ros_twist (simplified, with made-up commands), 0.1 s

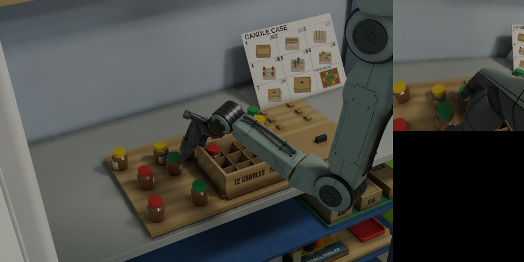R 642 49 948, 38 36 -85, 69 -72 0, 33, tips 19 20 149, 20 92 150, 8 52 89, -13 48 80. Base. Camera -394 895 1860, 64 -55 -54, -68 -74 -5

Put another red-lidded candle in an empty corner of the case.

twist: {linear: {x: 0.092, y: 0.218, z: -0.014}, angular: {x: -0.03, y: -0.02, z: 0.71}}
gripper: {position: 0.033}
thumb: {thumb_x: 0.000, thumb_y: 0.000, thumb_z: 0.000}
index: {index_x: 0.000, index_y: 0.000, index_z: 0.000}
middle: {middle_x: 0.000, middle_y: 0.000, middle_z: 0.000}
ring: {ring_x: 0.000, ring_y: 0.000, ring_z: 0.000}
cmd_vel: {linear: {x: 0.000, y: 0.000}, angular: {z: 0.00}}
